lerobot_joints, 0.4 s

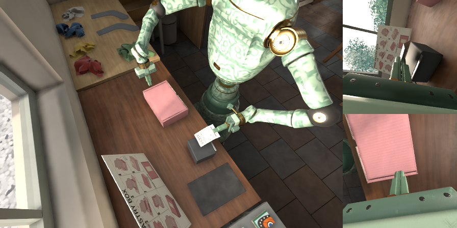R joints 78 34 -91 80 111 -80 -25, 526 -153 141, 0 25 -97, 100 3 1, 0. L joints 24 71 -87 118 -52 -75 61, 380 308 137, 98 -14 -15, -15 1 -99, 0. Torso joints 388. Base. Camera 737 533 950, -23 -45 -86, -86 50 -4
{"right_j1.pos": 78.1, "right_j2.pos": 33.7, "right_j3.pos": -90.5, "right_j4.pos": 79.6, "right_j5.pos": 110.9, "right_j6.pos": -80.0, "right_j7.pos": -24.6, "right_grip.pos": 0, "left_j1.pos": 24.0, "left_j2.pos": 71.3, "left_j3.pos": -87.3, "left_j4.pos": 118.3, "left_j5.pos": -52.3, "left_j6.pos": -74.5, "left_j7.pos": 61.2, "left_grip.pos": 0, "t1.pos": 388.3, "forward.pos": 0.0, "left.pos": 0.0, "turn_left.pos": 0.0}

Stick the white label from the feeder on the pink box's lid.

{"right_j1.pos": 78.0, "right_j2.pos": 33.6, "right_j3.pos": -90.5, "right_j4.pos": 79.5, "right_j5.pos": 110.9, "right_j6.pos": -80.0, "right_j7.pos": -24.6, "right_grip.pos": 0, "left_j1.pos": 22.8, "left_j2.pos": 56.2, "left_j3.pos": -86.6, "left_j4.pos": 125.0, "left_j5.pos": -39.1, "left_j6.pos": -87.4, "left_j7.pos": 43.8, "left_grip.pos": 0, "t1.pos": 388.4, "forward.pos": 0.1, "left.pos": 0.1, "turn_left.pos": 0.0}
